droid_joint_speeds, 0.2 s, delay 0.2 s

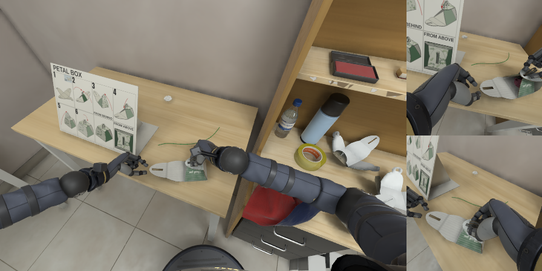R joints 32 31 -64 115 16 -61 82, 460 17 80, -2 50 -86, 100 3 0, 6, tips 15 32 124, 15 62 125, 6 43 75, -9 40 66, -22 39 59. L joints 30 69 -71 108 30 -7 86, 454 203 46, 2 -71 -71, -100 -3 0, 6, tips 15 -32 124, 16 -62 126, 6 -44 74, -10 -40 66, -21 -39 59. Torso joints 748. Base. Head -3 52. Camera 125 -3 652, 62 -3 -79, -5 -100 0

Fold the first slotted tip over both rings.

[-0.28, 0.32, 0.18, -0.12, 0.21, 0.98, 0.08, 0.90, 0.006, 0.007, 0.000, 0.000, 0.000, 0.000, 0.000, 0.000, 0.000, 0.000, 0.000, 0.000, 0.000, 0.000, 0.000, -0.07, -0.08, 0.02, -0.12, -0.04, 0.06, -0.02, 0.94, 0.000, 0.000, 0.000, 0.000, 0.000, 0.000, 0.000, 0.000, 0.000, 0.000, 0.000, 0.000, 0.000, 0.000, 0.000, 0.001, 0.000, 0.000, 0.00, 0.00, 0.00]
